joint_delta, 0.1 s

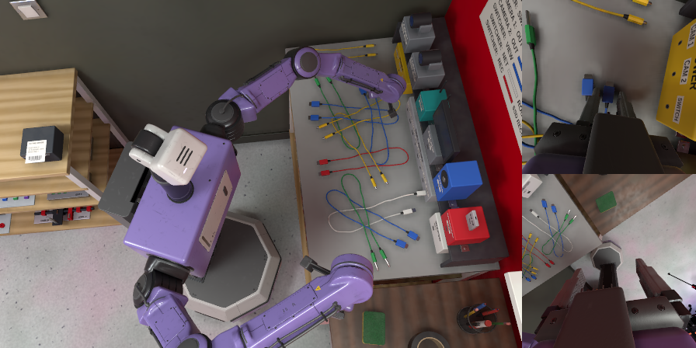R joints 139 26 67 81 90 122 -173, 490 -115 436, 0 0 -100, 0 -100 0, 94. L joints 91 64 51 57 -74 -82 141, 451 684 20, -22 44 -87, 89 45 0, 33. Torso joints 815. Base. Camera 423 -266 1528, -17 32 -93, 95 31 -7

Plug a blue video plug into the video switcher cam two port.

L496497499497500504499500 B500500500
